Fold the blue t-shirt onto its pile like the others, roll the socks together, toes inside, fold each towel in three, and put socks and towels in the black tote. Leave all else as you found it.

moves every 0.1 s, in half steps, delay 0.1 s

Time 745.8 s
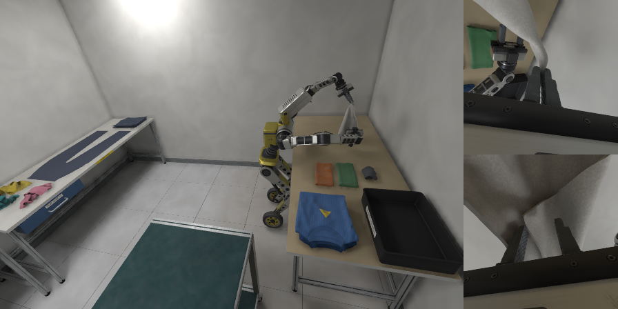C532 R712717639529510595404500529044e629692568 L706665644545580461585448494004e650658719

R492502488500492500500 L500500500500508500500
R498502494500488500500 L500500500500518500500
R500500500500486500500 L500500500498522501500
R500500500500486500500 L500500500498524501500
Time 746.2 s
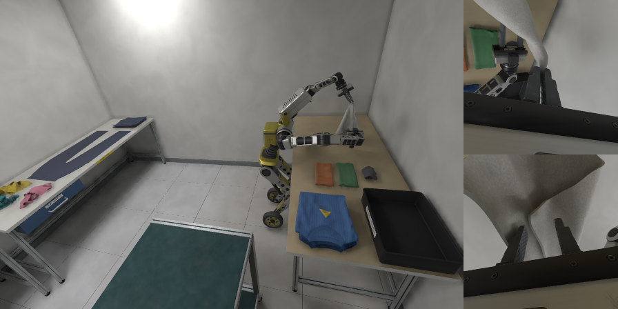C532 R711718636523510597403500523044e630694568 L706665644543580458585448488004e651659719

R499500498500486500500 L500500500500524500500
R499500498500486500500 L500500500501524502500
R499500498500486500500 L500500500501524502500
R500502500500486500500 L500500500500524500500
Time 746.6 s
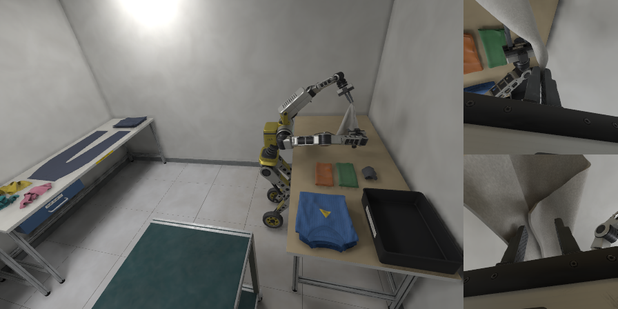C532 R711718636513510599401500513044e633696573 L706665644534580451582449474004e654662720

R500500500500486500500 L500500500500524500500
R499500498500488500500 L500500500502522499500
R499500498500492500500
L500502500500504500500
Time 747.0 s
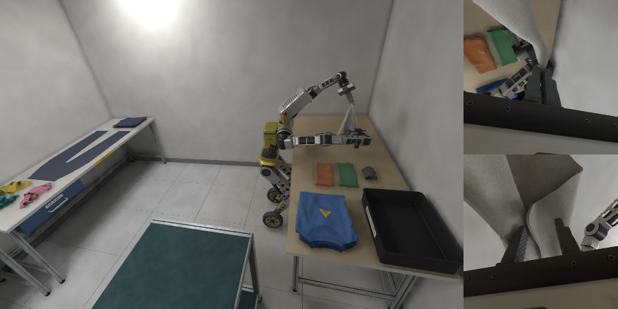C532 R711718635503511599400500503044e638701579 L706665644525580445576449460004e656664719

hold
R501498502 L501500502
hold
hold
